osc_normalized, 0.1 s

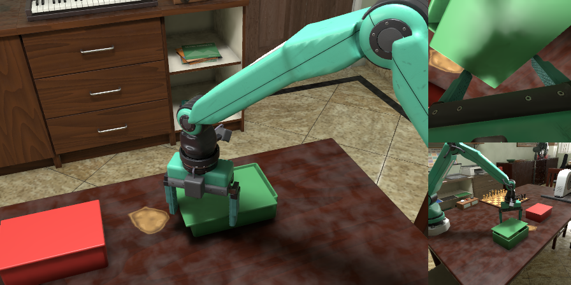R 493 -42 67, 0 0 -100, -98 -19 0, 109. Camera 173 481 660, 40 -72 -58, -88 -47 -3

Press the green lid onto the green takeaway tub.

[0.006, -0.034, 0.000, 0.000, 0.000, 0.000, -1.00]
